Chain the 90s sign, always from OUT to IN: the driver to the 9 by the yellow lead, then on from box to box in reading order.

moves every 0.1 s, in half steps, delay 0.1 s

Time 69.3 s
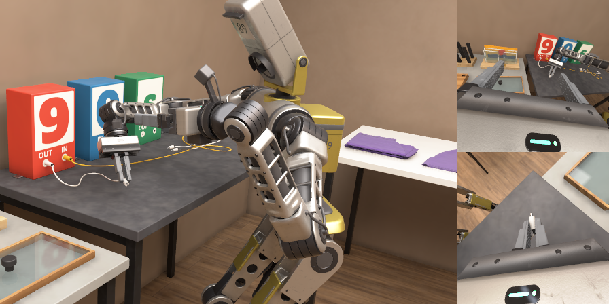C516 R440627594527576441409500458010e465595687 L474556499426516566567502574110e548607484

R486500542500538500500
R486500542501536498500
R484500543501536498500
R483500545500536500500
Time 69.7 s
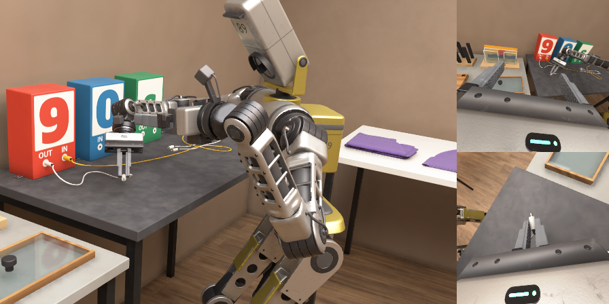C516 R436626603510577436401500485010e471594699 L474556499426516566567502574110e548607484

R486500544500536500500
R486498544500536500500
R485498546500536500500
R485500546500538500500
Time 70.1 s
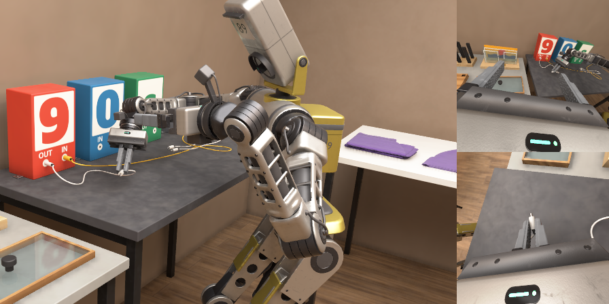C516 R433626613492576436401500513010e478592709 L474556499426516566567502574110e548607484

R485500546500538500500
R485500546500536500500
R484500548502536501500
R486500548502538501500
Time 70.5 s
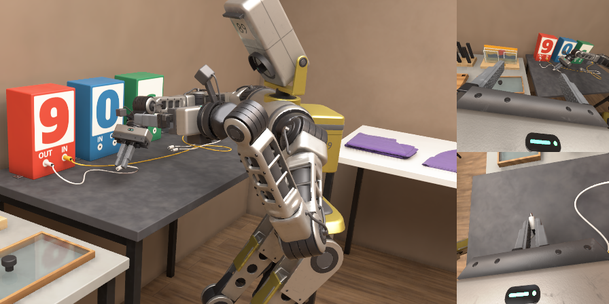C516 R430626623475576441408500540010e485589716 L474556499426516566567502574110e548607484

R487500546500538500500
R487500546500536500500
R486500548500536500500
R486500548500538500500
